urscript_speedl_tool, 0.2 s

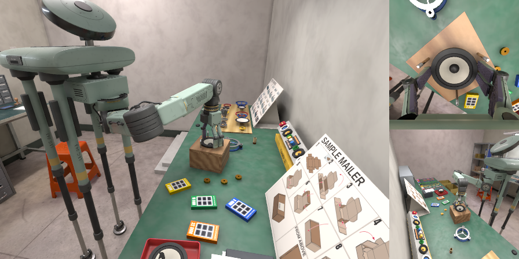R 66 416 832, 0 100 0, 52 0 -85, 95. Base. Camera 533, -1 40 92, 100 2 0

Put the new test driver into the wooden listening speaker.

speedl(in_tool([0.001, 0.001, 0.026, 0.00, 0.00, 0.00]), a=5)
rq_move(70)
set_base([0.000, 0.000, 0.00])
